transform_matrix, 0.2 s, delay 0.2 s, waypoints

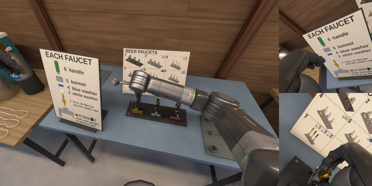R 523 -84 127, 0 0 -100, 96 -27 0, 18, tips 10 28 124, 23 62 125, 6 60 125, -10 43 55, -22 42 51. L 341 270 423, 0 0 -100, -100 0 0, 96, tips 15 12 123, 21 -106 124, 4 -106 125, -13 -107 122, -28 -104 102. Base. Head -9 45. Camera 71 -12 618, 69 -11 -71, -16 -99 0
right matrix: 0.269 0.963 0.002 0.523 0.963 -0.269 -0.003 -0.084 -0.002 0.003 -1.000 0.127; gripper: 0.018; thumb: 0.010 0.028 0.124; index: 0.023 0.062 0.125; middle: 0.006 0.060 0.125; ring: -0.010 0.043 0.055; little: -0.022 0.042 0.051
left matrix: 0.001 -1.000 0.000 0.341 -1.000 -0.001 -0.004 0.270 0.004 0.000 -1.000 0.423; gripper: 0.096; thumb: 0.015 0.012 0.123; index: 0.021 -0.106 0.124; middle: 0.004 -0.106 0.125; ring: -0.013 -0.107 0.122; little: -0.028 -0.104 0.102
base: 0.000 0.000 0.000
head: -0.163 0.794

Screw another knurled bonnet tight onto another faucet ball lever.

right matrix: -0.223 0.975 -0.005 0.525 0.975 0.223 -0.007 -0.083 -0.006 -0.006 -1.000 0.128; gripper: 0.022; thumb: 0.008 0.025 0.124; index: 0.022 0.063 0.125; middle: 0.007 0.062 0.126; ring: -0.010 0.042 0.056; little: -0.021 0.041 0.051
left matrix: 0.001 -1.000 -0.001 0.342 -1.000 -0.001 -0.001 0.270 0.001 0.001 -1.000 0.423
base: 0.000 0.000 0.001
head: -0.174 0.793
